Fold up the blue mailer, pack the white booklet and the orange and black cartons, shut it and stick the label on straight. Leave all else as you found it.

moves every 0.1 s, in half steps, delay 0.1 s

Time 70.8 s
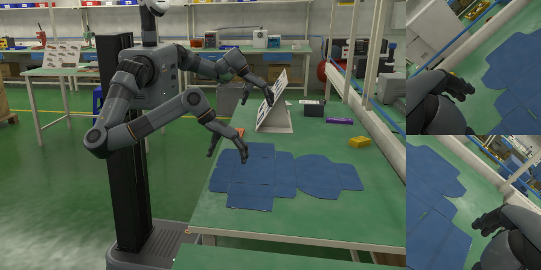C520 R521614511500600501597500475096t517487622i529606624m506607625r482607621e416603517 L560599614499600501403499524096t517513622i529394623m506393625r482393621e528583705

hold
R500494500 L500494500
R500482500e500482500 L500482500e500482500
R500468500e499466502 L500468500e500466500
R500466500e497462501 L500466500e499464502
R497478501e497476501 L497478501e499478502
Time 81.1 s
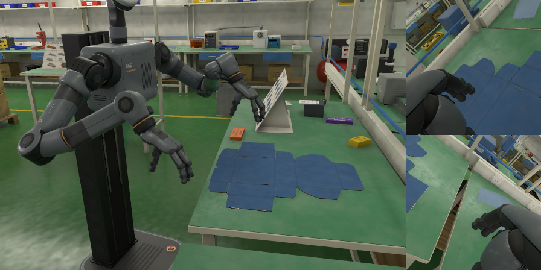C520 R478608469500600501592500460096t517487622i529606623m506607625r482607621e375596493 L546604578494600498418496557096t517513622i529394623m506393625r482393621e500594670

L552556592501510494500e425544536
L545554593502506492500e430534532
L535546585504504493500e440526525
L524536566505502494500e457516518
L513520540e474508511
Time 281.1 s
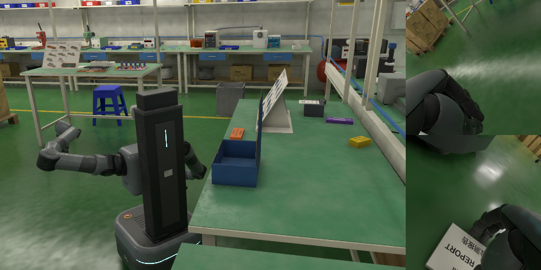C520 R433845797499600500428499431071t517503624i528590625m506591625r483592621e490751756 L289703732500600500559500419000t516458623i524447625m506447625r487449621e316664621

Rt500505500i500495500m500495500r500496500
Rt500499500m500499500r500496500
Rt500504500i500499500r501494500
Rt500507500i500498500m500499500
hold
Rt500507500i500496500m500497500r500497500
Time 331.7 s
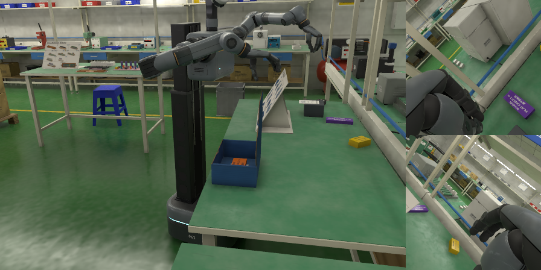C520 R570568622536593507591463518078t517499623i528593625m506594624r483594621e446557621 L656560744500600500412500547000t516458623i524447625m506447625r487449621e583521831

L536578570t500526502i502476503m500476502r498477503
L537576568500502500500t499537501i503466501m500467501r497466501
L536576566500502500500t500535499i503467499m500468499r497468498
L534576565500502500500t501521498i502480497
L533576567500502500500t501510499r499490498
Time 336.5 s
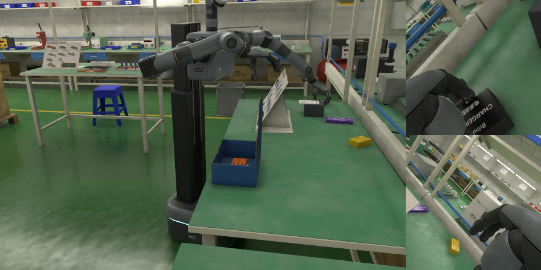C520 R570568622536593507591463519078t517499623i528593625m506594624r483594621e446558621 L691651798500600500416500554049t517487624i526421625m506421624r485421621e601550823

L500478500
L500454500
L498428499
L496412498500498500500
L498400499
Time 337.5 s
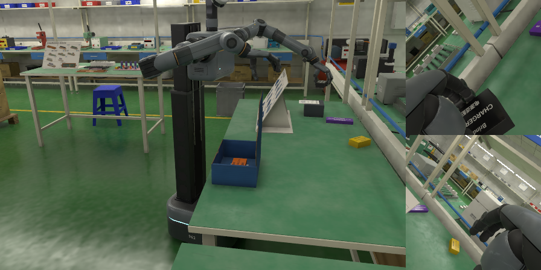C520 R570568623536593507591463519078t517499623i528593625m506594624r483594621e446557621 L687615792501600501415500552049t517487624i526421625m506421624r485421621e588529831

L459428436499498502500t499489499
L459428436
L458430433500498500500
L458430433
L459428436499498502500
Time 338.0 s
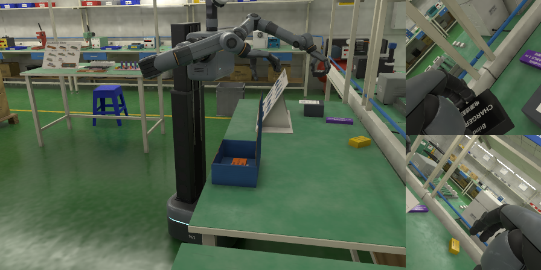C520 R570568622536593507591463519078t517499623i528593625m506594624r483594621e446557621 L676595775501600501414500550049t516487624i526421625m506421624r485421621e581522833

L459428436497498501500
L459430436497498501500
L459430436500498500500
L459430436
L458428433499498502500
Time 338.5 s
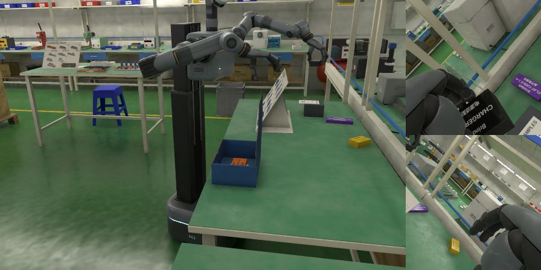C520 R570568622536593507591463519078t517499623i528593625m506594624r483594621e446557621 L666578759501600500412501548049t516487624i526421625m506421624r485421621e579520833

L458428433499498502500t501489499r500502500
L463434441
L476460463
L493486487500498500500
hold
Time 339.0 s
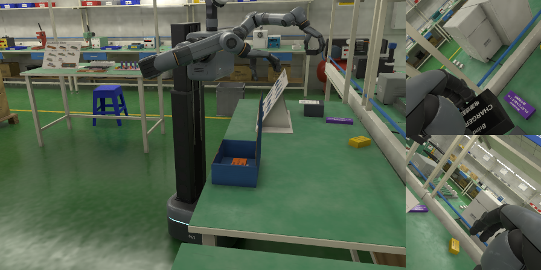C520 R570568622536593507591463518078t517499623i528593625m506594624r483594621e446558621 L656561743501600500412500547049t517487624i526421625m506421624r485421621e583521831

hold
hold
hold
B500500501
B499500506
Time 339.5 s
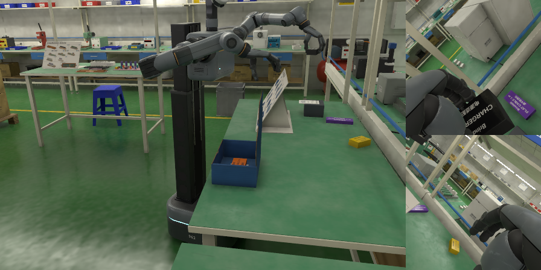C520 R570568622536593507591463519078t517499623i528593625m506594624r483594621e446558621 L656561743501600500411500546049t517487624i526421625m506421624r485421621e584521831

B498500513
B498500522
L498498504 B497500529
R501500503 B496500535
B496500541
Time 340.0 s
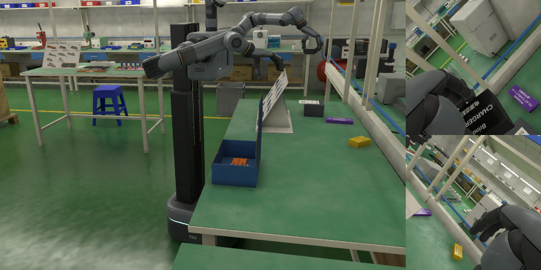C520 R576568627536593509590463524078t517499623i528593625m506594624r483594621e452558618 L655561753501600500409500541049t517487624i526421625m506421624r485421621e577521836

B495500546
R502500501 L499500502 B494500552
B494500557
Lt502489499 B494500563
B493499567
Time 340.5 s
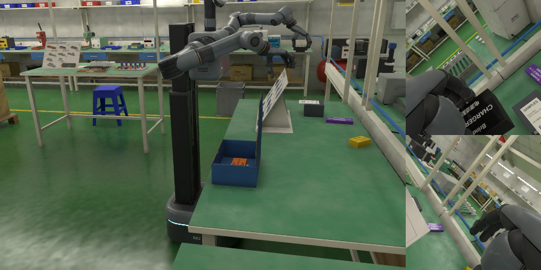C520 R591568643534593516584463539078t517499623i528593625m506594624r483594621e471557612 L646561781501600500403500524049t517487624i526421625m506421624r485421621e555521848

B492499572
L499498502 B491499575
B491499578
L497498501 B491499581
B491499583
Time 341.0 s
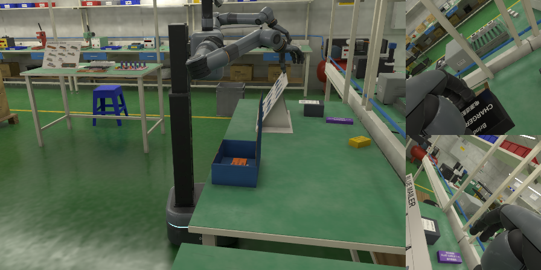C520 R609568672528593524570463561078t517499623i528593625m506594624r483594621e501557609 L624561819500600500400500497049t518487624i526421625m506421624r485421621e518521859

B491499584
B491499585
B491499585
B491499585
B491499583
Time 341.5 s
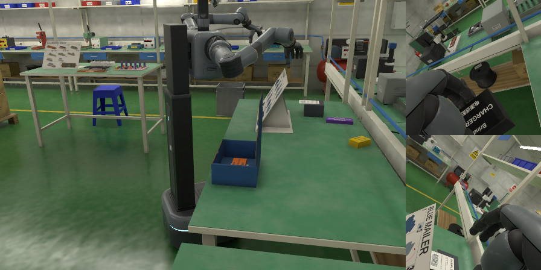C520 R618568709519593532548463580078t517499623i528593625m506594624r483594621e536557617 L587561855500600500406500466049t518487624i526421625m506421624r485421621e473521859

R500500500 B491499583
B491499580
B492499577
Lt500489499 B492499574
B493499570
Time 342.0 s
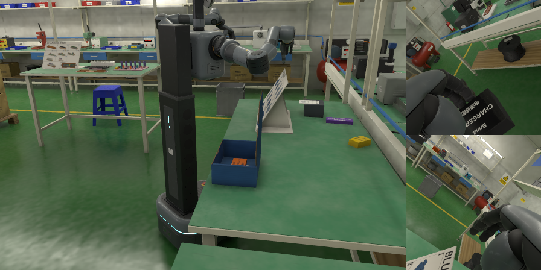C520 R616568747509593536521463590078t517499623i528593625m506594624r483594621e565557634 L541561876500600501421500439049t518487624i526421625m506421624r485421621e432521846

B493499565
B493499561
B494499556
R499498497 L501498498 B495499551
B495499545
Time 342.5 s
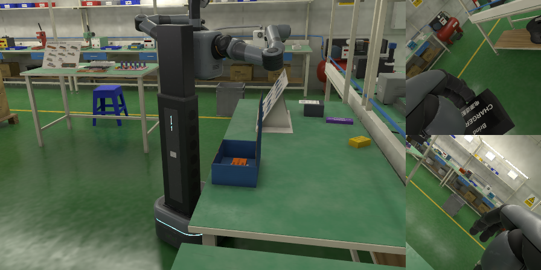C520 R605568776500593537499463593078t517499623i528593625m506594624r483594621e584557653 L502561882500600501438501422049t517487624i526421625m506421624r485421621e403521826

R503500499 B496499539
B497499532
R501500498 L503498499 B497499526
B498499520
R501500498 B499499513
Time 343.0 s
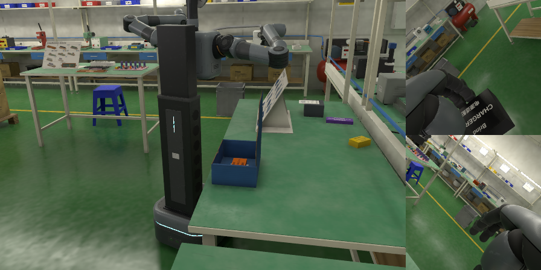C520 R597568790494593536486463592078t517499623i528593625m506594624r483594621e593557666 L480561881500600501450500414049t517487624i526421625m506421624r485421621e389521812

L503500499
B497499501
B491499500
B483499499
B476499497
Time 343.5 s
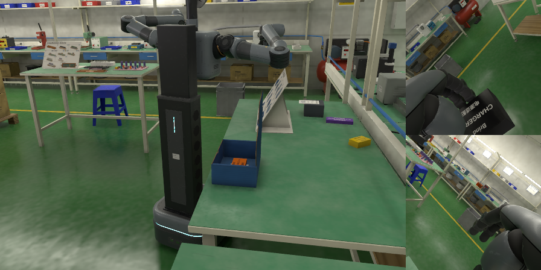C520 R594568792493593536483463591078t517499623i528593625m506594624r483594621e593557666 L474561879500600500452500412049t517487624i526421625m506421624r485421621e385521806

B469500494
R498498495 B462500492
B455500492
B449501493
B445501493
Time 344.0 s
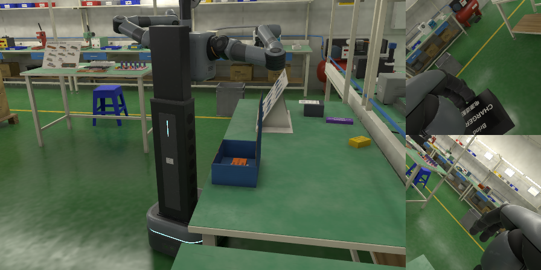C520 R585568776493593536483463591078t517499623i528593625m506594624r483594621e585558652 L466561864500600500452500412049t517487624i526421625m506421624r485421621e377521792

Lt499489499 B440501494
L498498499 B436501496
B433501496
B431501496
B429501497
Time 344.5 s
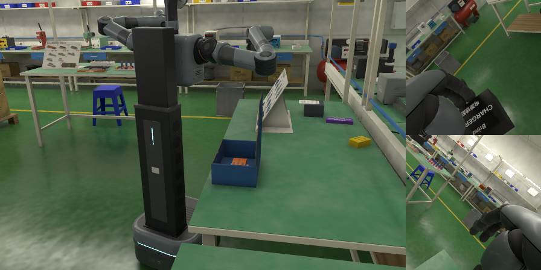C520 R570568746493593536483463591078t517499623i528593625m506594624r483594621e568558622 L451561835500600501452500412049t516487624i526422625m506421624r485421621e362521764

B429501498
B429501499
B429501499
B431501500
B433501501
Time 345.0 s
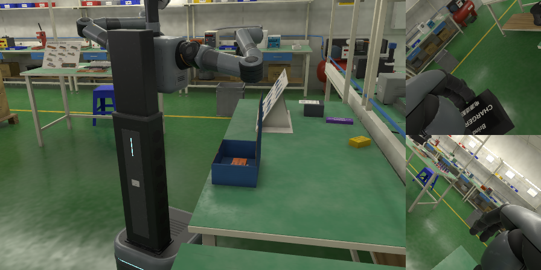C520 R549568708494593536484463592078t517499623i528593625m506594624r483594621e545558580 L431561798500600501451500413049t516487624i526422625m506421624r485421621e340521724

B437501501
Lt501489499 B441501501
B446501502
B451501502
B457501502
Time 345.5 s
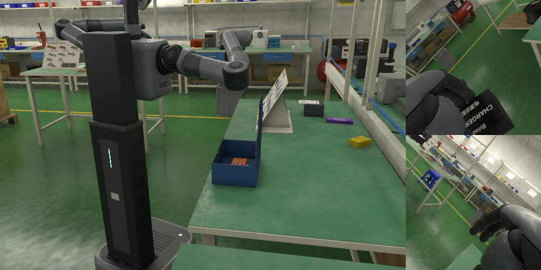C520 R533568679494593537485463592078t517499623i528593625m506594624r483594621e529558553 L415561769500600501451501413049t517487624i526422625m506421624r485421621e324521697

B463501502
B470501502
B478500502
B485500502
B492500501
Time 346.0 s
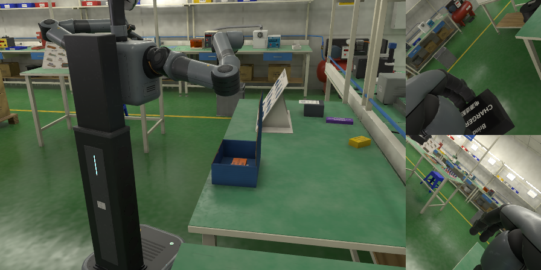C520 R525568665494593537484463591078t517499623i528593625m506594624r483594621e523558541 L407560755500600501451501413049t517487624i526422625m506421624r485421621e318521686

B498500497
B500500491
B499501482
B497501473
R501498494 L502496496500502500500 B497501466
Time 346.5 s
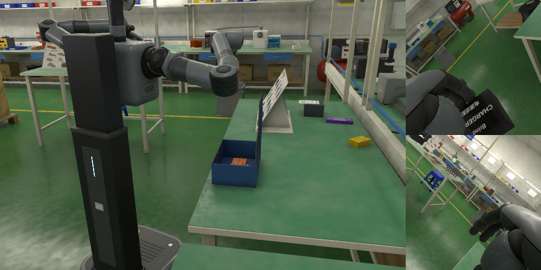C520 R525568662494593536486463592078t517499623i528593625m506594624r483594621e521558538 L408561754500600500449500414049t517487624i526422625m506421624r485421621e318521685

B496501461
L503500499 B496501455
Lt502489499r500501500 B495501450
B495501444
B494501438
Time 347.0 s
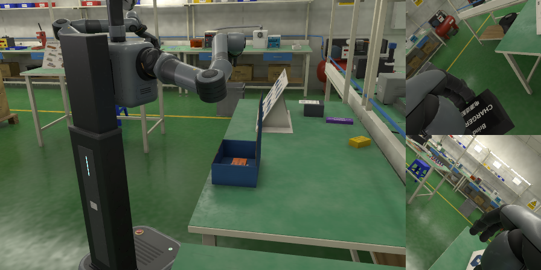C520 R532568641500593537500463593078t517499623i528593625m506594624r483594621e508558520 L432561750500600500436500423049t517487624i526421625m506421624r485421621e331521697

B494501433
R499500497 L501498498 B493501429
L501498498 B493501425
B493501422
B492501420
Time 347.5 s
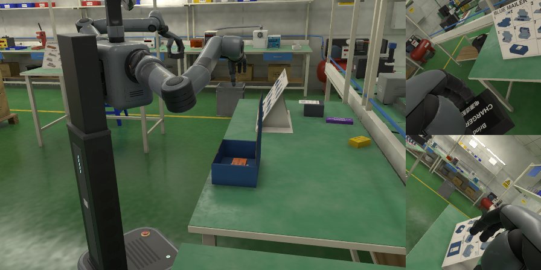C520 R536568601511593535527463589078t517499623i528593625m506594624r483594621e475558489 L471561735500600500417500445049t518487624i526421625m506421624r485421621e363521714

R501500498 B492501419
B492501418
B493501417
B493501417
B493501418
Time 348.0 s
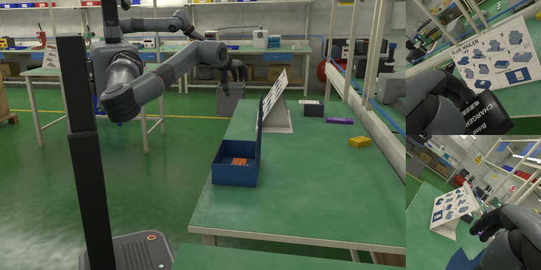C520 R527568559521593530553463576078t517499623i528593625m506594624r483594621e434558471 L507561706500600500404500473049t518487624i526421625m506421624r485421621e398521719

B492501421
B493501423
R497498501 B493501426
B494501430
Lt500489499i500505500 B494501434
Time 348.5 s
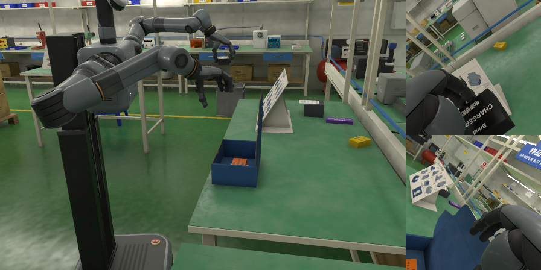C520 R510568526529593524571463559078t517499623i528593625m506594624r483594621e401558467 L529561673500600500400500500049t518487624i526421625m506421624r485421621e424521717

B495501440
B495501445
B496501450
B496501457
L501500503 B497501464
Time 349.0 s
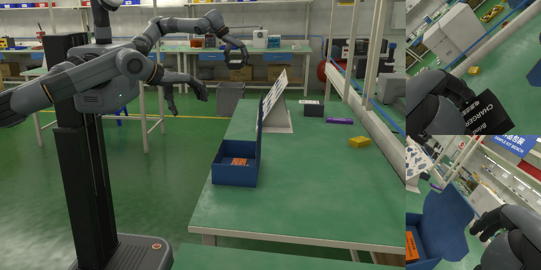C520 R489568503533593517583463542078t517499623i528593625m506594624r483594621e370558470 L540561643500600500403500522049t517487624i526421625m506421625r485421621e447521708

R501500503 B498501471
B498501478
L499500502 B499501485
R502500501 L498498504
hold
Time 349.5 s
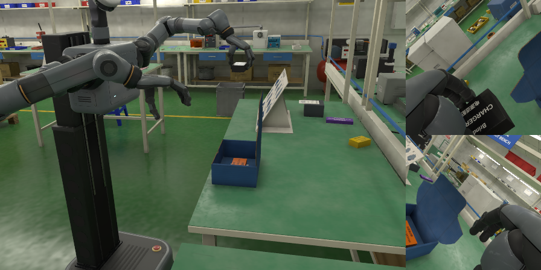C520 R478568495535593513587463533078t517499623i528593625m506594624r483594621e356558473 L543561628500600500405500532049t517487624i526421625m506421625r485421621e457521703

L502500501
hold
hold
hold
B500500500
L502506496
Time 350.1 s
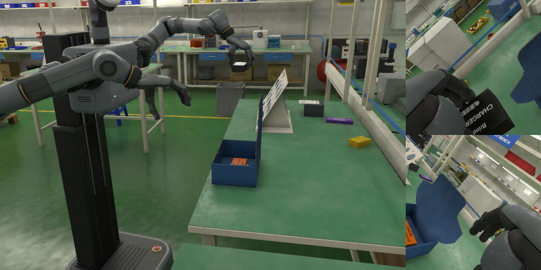C520 R478568495535593513587463533078t517499623i528593625m506594624r483594621e356558473 L543561628500600500405500532049t517487624i526421625m506421625r485421621e457521703

L504518488500504500500
L505534478500506500500
L505546469500508500500
L506558462500508500500
L503566454500510500500e539538493
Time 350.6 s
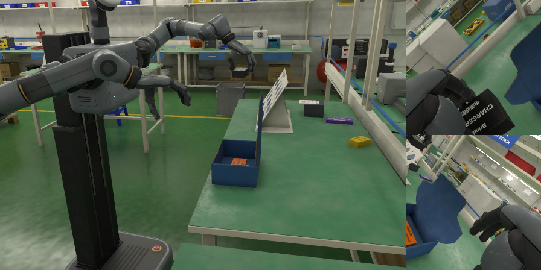C520 R478568495535593513587463533078t517499623i528593625m506594624r483594621e356558473 L544567624500600500407500536049t517487624i526421625m506421625r485421621e461523702

L498574447500512500500e548556489
L494578441500510500500e548566489
L490576436498510499500e550580481
L484572435500508500500e546592481
L480568438500506500500e539602473
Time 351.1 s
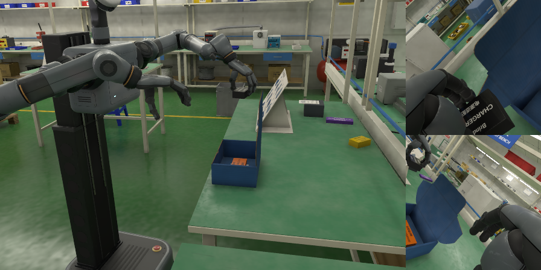C520 R478568495535593513587463533078t517499623i528593625m506594624r483594621e356558473 L543589607500600500411500545049t517487624i526421625m506421625r485421621e476544697

L476562441e529608470
L473556443e522608462
L468550443500498500500e516606456
L467544445500494500500e506606449
L466540449500492500500e497604445
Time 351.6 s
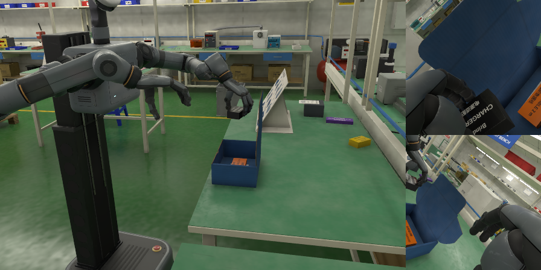C520 R478568495535593513587463533078t517499623i528593625m506594624r483594621e356558473 L535605591500600500411500546049t517487624i526421625m506421625r485421621e481573686

L465534455500490500500e489596443
L464528461500488500500e483588442
L465522467500486500500e476580443
L467518472500484500500e473570443
L470514480500482500500e472558450
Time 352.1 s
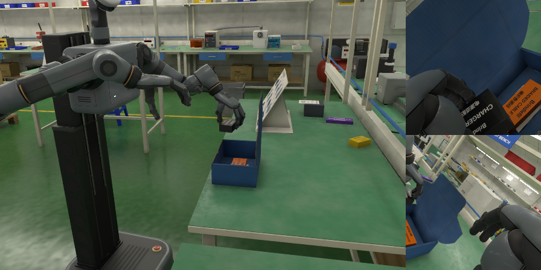C520 R478568495535593513587463533078t517499623i528593625m506594624r483594621e356558473 L526613580500600500407500536049t517487624i526421625m506421625r485421621e476596670

L474512485500484500500e472548454
L479508489500486500500e474538462
L483506494500488500500e480528469
L487504495500492500500e484520478
L492504498500494500500e491512486
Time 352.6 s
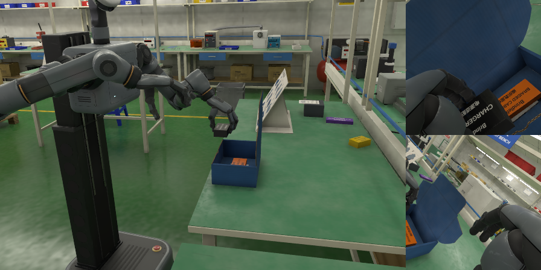C520 R478568495535593513587463533078t517499623i528593625m506594624r483594621e356558473 L520616577500600500403500523049t517487624i526421625m506421625r485421621e469606661

Le496504494
hold
L500498500
hold
L504500497
L528512476
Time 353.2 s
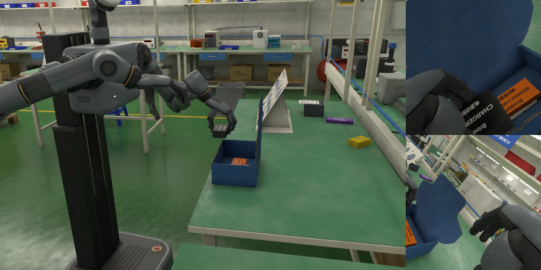C520 R478568495535593513587463533078t517499623i528593625m506594624r483594621e356558473 L519616577500600500402500521049t517487624i526421625m506421625r485421621e469607660

L557526450
L574532439
L574532439500502500500
L548520459
L516506486
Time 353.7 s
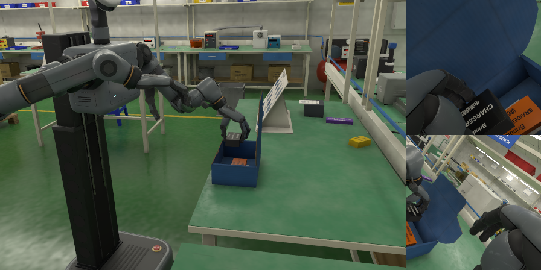C520 R478568495535593513587463533078t517499623i528593625m506594624r483594621e356558473 L533622565500600500402500521049t517487624i526421625m506421625r485421621e476604649

hold
hold
hold
hold
L500528500500498500500
